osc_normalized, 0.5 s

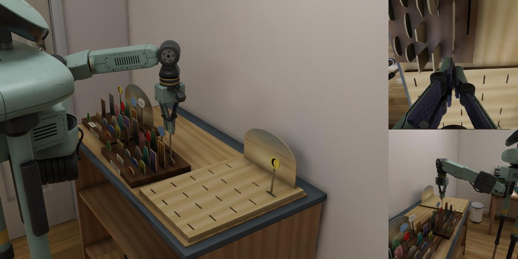R 667 69 176, 0 0 -100, 98 -21 0, 2. Base. Camera -196 -957 784, 62 66 -42, 73 -68 1

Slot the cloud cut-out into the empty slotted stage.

[0.005, 0.001, -0.078, 0.000, 0.000, 0.000, 1.00, 0.000, 0.000, 0.000]
